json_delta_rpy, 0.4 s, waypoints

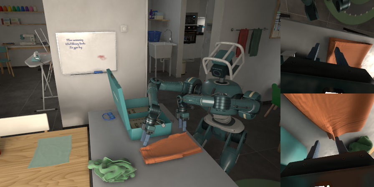R 617 -170 832, 37 -4 -93, 49 86 16, 50. L 302 -109 825, 8 14 -99, 49 86 16, 50. Base. Camera 1351 565 1550, -65 -67 -36, -72 69 0

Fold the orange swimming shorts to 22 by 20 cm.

{"right": {"position": {"x": -11.8, "y": 1.3, "z": 59.1}, "rotation": {"roll": -4.2, "pitch": 6.6, "yaw": -0.1}}, "left": {"position": {"x": -5.5, "y": -1.6, "z": 58.8}, "rotation": {"roll": -5.8, "pitch": 3.4, "yaw": -0.1}}}
